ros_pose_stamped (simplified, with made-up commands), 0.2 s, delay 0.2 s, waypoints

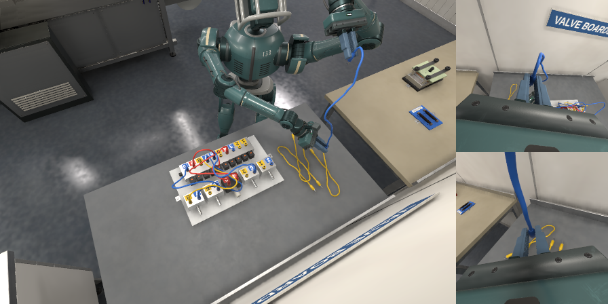R 509 338 1102, 26 84 -47, 95 -30 0, 14. L 411 285 1489, 81 31 -50, 36 -93 0, 11. Base. Camera 1060 -34 1955, -50 -4 -87, -10 100 1
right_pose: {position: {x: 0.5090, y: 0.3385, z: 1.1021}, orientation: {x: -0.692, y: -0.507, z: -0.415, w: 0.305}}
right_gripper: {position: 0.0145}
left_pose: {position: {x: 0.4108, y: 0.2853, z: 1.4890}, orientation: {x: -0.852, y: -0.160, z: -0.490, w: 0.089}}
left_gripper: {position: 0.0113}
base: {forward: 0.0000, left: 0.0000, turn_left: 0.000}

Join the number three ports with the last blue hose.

right_pose: {position: {x: 0.5099, y: 0.3381, z: 1.1040}, orientation: {x: -0.692, y: -0.506, z: -0.415, w: 0.305}}
right_gripper: {position: 0.0002}
left_pose: {position: {x: 0.4108, y: 0.2853, z: 1.4869}, orientation: {x: -0.853, y: -0.155, z: -0.491, w: 0.085}}
left_gripper: {position: 0.0002}
base: {forward: 0.0000, left: 0.0003, turn_left: 0.000}
